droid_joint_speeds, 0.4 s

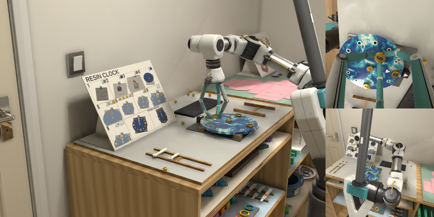R joints 133 -4 -85 82 -64 101 -78, 436 183 924, -5 -8 -100, 97 -24 -3, 24, tips 0 -17 199, 16 10 199, -17 10 199. Torso joints 121. Base. Camera -316 1467 1418, 60 -74 -30, -78 -63 0

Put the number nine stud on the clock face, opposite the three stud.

[-0.03, -0.07, 0.03, 0.00, -0.01, 0.00, -0.18, 0.95, 0.000, 0.000, 0.000, 0.000, 0.000, 0.000, 0.000, 0.000, 0.000, 0.000, 0.000, 0.000, 0.000]
